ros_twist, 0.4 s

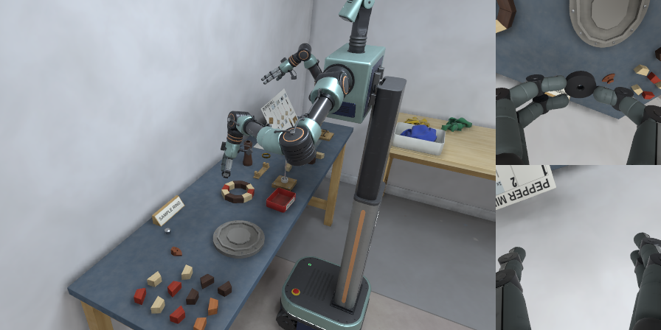R 532 -273 456, 71 4 -70, 11 98 17, 126, tips 0 -75 146, 12 74 147, -12 74 147. L 404 441 275, 19 15 -97, -51 86 4, 28, tips 0 25 130, 12 -21 131, -12 -18 131. Base. Camera -237 1489 1028, 40 -77 -50, -88 -47 2

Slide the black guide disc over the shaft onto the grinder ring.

right_twist: {linear: {x: 0.000, y: -0.002, z: 0.000}, angular: {x: 0.00, y: 0.00, z: 0.00}}
right_gripper: {position: 0.126}
right_thumb: {thumb_x: 0.000, thumb_y: 0.000, thumb_z: 0.000}
right_index: {index_x: 0.000, index_y: 0.000, index_z: 0.000}
right_middle: {middle_x: 0.000, middle_y: 0.000, middle_z: 0.000}
left_twist: {linear: {x: -0.002, y: -0.003, z: 0.002}, angular: {x: 0.00, y: 0.00, z: 0.00}}
left_gripper: {position: 0.013}
left_thumb: {thumb_x: 0.000, thumb_y: 0.000, thumb_z: 0.000}
left_index: {index_x: 0.000, index_y: 0.000, index_z: 0.000}
left_middle: {middle_x: 0.000, middle_y: 0.003, middle_z: 0.000}
cmd_vel: {linear: {x: -0.025, y: -0.144}, angular: {z: 0.000}}
